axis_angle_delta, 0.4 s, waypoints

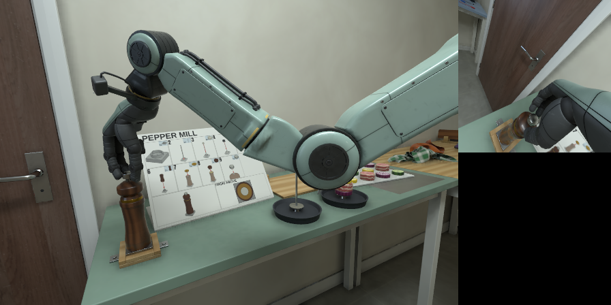R 808 137 202, 0 -1 -100, 97 -26 0, 36, tips 19 29 149, 30 84 150, 8 84 150, -14 48 80. Base. Camera 404 488 325, 40 -90 -19, -92 -39 -6

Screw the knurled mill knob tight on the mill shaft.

position: 0.1 -0.1 -0.1; rotation: 0.01 0.01 1.00 39.7; gripper: 3.6; thumb: 0.0 0.0 0.0; middle: 0.0 -0.1 0.0; ring: 0.0 0.0 0.0
